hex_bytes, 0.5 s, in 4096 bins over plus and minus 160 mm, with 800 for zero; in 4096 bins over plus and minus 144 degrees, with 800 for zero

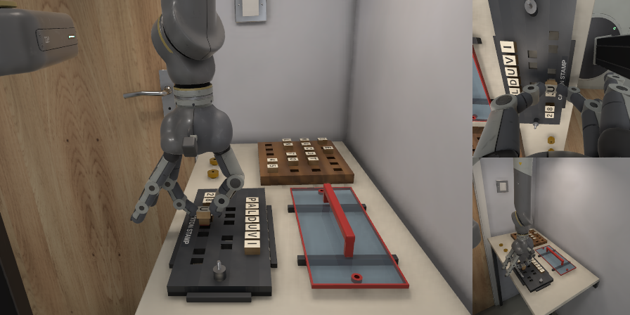R -68 291 534, 0 100 0, -100 0 5, 18, tips 0 -22 175, 30 105 172, 0 19 177, -30 100 175. Camera 354, -1 36 93, 100 4 0

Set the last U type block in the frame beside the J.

7FF803872800800800FA0800800800800800800800800800800800800
